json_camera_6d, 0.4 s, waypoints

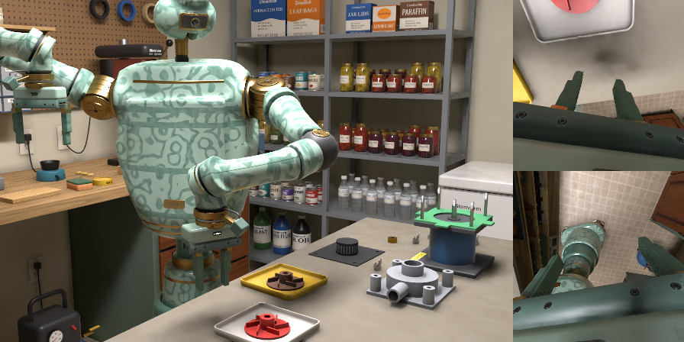R -502 -75 1346, 0 98 18, -98 -3 20, 110. L -89 221 1146, 0 98 20, -87 9 -49, 45. Base. Camera 493, 0 -98 -18
{"right": {"position": [-0.502, -0.075, 1.346], "rotation": [-0.201, 0.174, -0.964, -0.980, -0.031, 0.198], "gripper": 0.110}, "left": {"position": [-0.089, 0.221, 1.146], "rotation": [0.498, 0.173, -0.850, -0.867, 0.095, -0.489], "gripper": 0.045}, "base": [0.000, 0.000, 0.000]}

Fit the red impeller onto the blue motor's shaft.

{"right": {"position": [-0.502, -0.075, 1.346], "rotation": [-0.201, 0.174, -0.964, -0.980, -0.031, 0.198], "gripper": 0.110}, "left": {"position": [0.015, 0.232, 1.078], "rotation": [0.498, 0.169, -0.851, -0.867, 0.095, -0.489], "gripper": 0.045}, "base": [0.000, 0.000, -0.001]}
